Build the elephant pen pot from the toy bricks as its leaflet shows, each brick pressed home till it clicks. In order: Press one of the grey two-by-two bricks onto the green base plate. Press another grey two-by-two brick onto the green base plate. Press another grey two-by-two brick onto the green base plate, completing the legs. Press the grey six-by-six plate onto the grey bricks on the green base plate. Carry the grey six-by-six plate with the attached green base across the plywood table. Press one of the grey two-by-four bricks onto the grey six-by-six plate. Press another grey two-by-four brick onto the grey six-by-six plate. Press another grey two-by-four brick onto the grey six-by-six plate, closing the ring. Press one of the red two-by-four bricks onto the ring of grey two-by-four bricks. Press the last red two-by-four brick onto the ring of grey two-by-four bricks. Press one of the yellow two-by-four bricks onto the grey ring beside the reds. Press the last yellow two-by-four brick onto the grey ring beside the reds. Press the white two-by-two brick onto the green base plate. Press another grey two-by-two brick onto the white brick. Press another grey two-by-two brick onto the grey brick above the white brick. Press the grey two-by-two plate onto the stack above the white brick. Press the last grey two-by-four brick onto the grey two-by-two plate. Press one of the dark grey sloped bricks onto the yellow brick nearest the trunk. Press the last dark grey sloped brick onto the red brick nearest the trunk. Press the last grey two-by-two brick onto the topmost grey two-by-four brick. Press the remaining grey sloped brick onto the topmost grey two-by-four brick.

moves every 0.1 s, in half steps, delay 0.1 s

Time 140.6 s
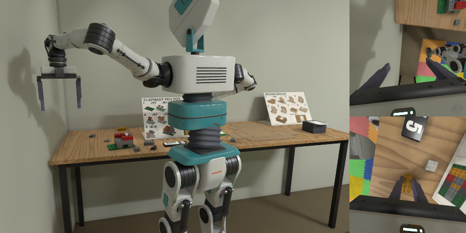C512 R548616633500600499460501592031e619524642 L379544504500600500587500549128e438478457

R559416519500486500500
R576408522500482500500
R574416521500482500500
R546450513
R517484503499496497500
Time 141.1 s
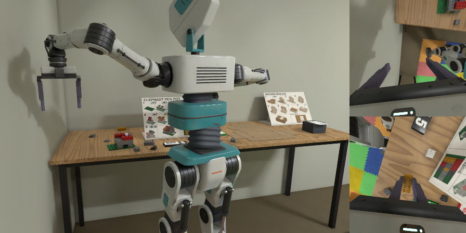C512 R561597637499600500451499587031e637512629 L379544504500600500587500549128e438478457

hold
hold
hold
hold
B500500502
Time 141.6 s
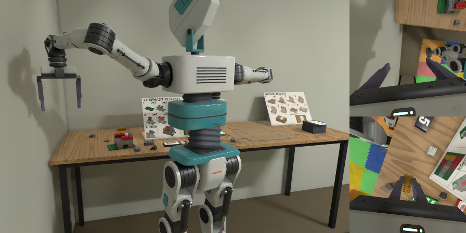C512 R565593638500600500448500585031e638511627 L379544504500600500587500549128e438478457

B500500507
B500500514
B500500522
L501500498 B500500530
R499500502 B500500537
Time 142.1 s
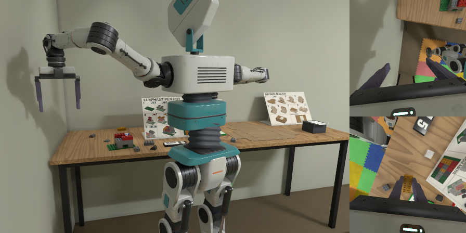C512 R560593640500600500443500582031e634511632 L381544496500600500584500554128e441478453

B500500543
B500500549
L499500497 B500500555
B500500561
B500500566
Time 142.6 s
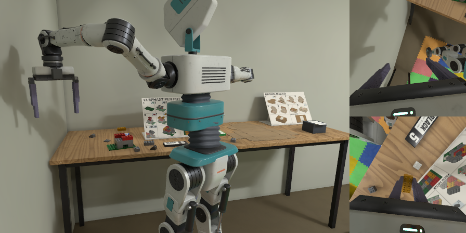C512 R540593643500600500429500571031e616512648 L391544469500600500573500568128e457478438

R498500499 B500500570
B500500573
B500500576
B500500579
B500500581
